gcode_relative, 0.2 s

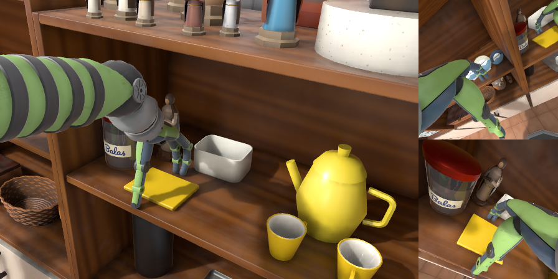R 615 -327 14, 1 0 -100, 100 0 1, 118, tips 15 -25 142, 23 107 144, 6 108 144. L 441 -5 123, 0 0 -100, -100 0 0, 118, tips 15 27 141, 23 -110 144, 6 -110 144. Camera 165 -686 408, 77 44 -46, 52 -85 6

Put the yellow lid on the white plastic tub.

T1 G91 G1 X-11.8 Y-0.2 Z-0.1 A0.0 B-0.4 C0.0 S115.5
T1 M100 (thumb) 0.1 1.2 -0.1
T1 M100 (index) -0.1 -1.2 0.0
T1 M100 (middle) 0.0 -1.3 -0.1
T2 G91 G1 X-0.3 Y0.1 Z0.1
